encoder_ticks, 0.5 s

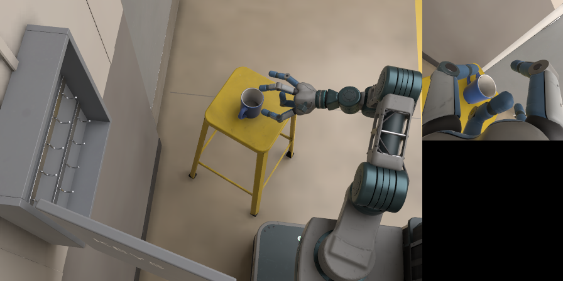R joints 107 -10 65 108 -70 2 4, 291 -508 807, 94 -10 -34, -10 -99 4, 122, tips 0 -52 157, 62 0 157, 0 89 158, 24 0 98. Torso joints 539. Camera 391 228 2205, 5 -37 -93, -99 -12 0
3262,1931,2792,3278,1247,2075,2093,122,0,-52,157,62,0,157,0,89,158,24,0,98,539

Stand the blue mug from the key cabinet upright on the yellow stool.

3266,1932,2676,3343,1271,2103,2138,122,0,-52,157,63,0,158,0,90,158,24,0,98,538
